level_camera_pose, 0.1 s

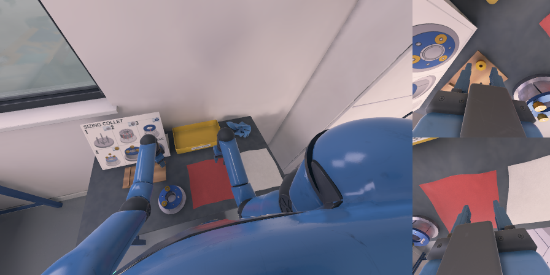R 86 760 396, -1 100 0, 97 1 24, 54. L -278 821 404, 0 100 0, 70 0 -71, 44. Base. Camera 876, 0 81 58, 100 0 0
R521690349499600500597501524054 L430705351500600500570500429044 B500500500

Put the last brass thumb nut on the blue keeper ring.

L430706351
